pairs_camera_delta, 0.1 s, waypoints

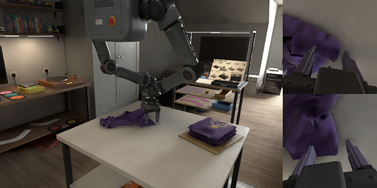R 71 181 1334, -1 96 28, 91 -10 40, 70. L 29 108 1523, -21 98 6, 63 9 77, 60. Base. Camera 577, 1 -96 -29

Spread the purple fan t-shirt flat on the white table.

R: position x=+0 y=+10 z=+3 rotation rx=+0.1 ry=+0.4 rz=+0.1 | L: position x=-2 y=+9 z=+2 rotation rx=+0.0 ry=+0.7 rz=+0.2 | base forward=+1 left=+0 turn_left=+0.0
